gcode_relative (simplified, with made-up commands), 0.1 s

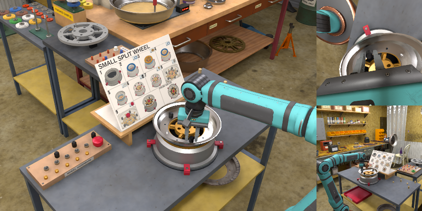R 414 162 106, 0 0 -100, 61 79 0, 24. Base. Camera -378 736 986, 70 -38 -60, -46 -89 2

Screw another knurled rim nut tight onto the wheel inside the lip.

G91 G1 X-0.3 Y0.5 Z0.8 A0.0 B0.0 C12.0 S24.3
